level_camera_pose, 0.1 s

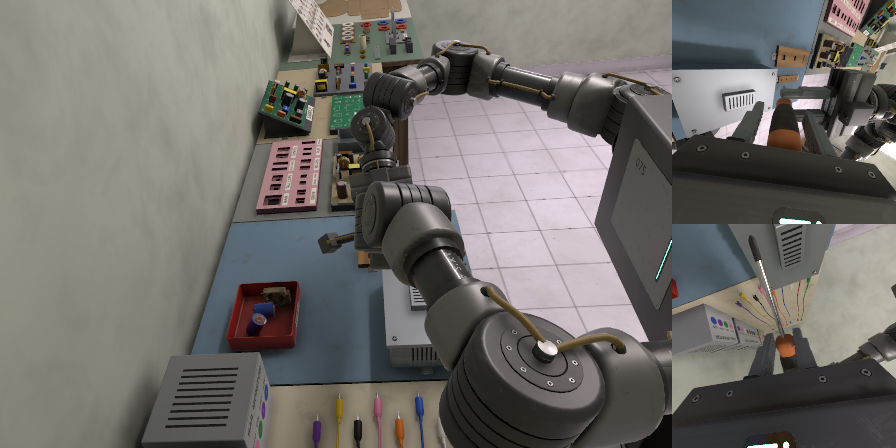R 40 570 691, 6 56 -82, 99 -12 -1, 25. L 37 546 659, 8 70 71, 7 -71 70, 55. Camera 782, -6 61 79, 100 10 0
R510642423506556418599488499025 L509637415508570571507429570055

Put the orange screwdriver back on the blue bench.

R510642424506556417599488499000 L509637416508571570507429570055
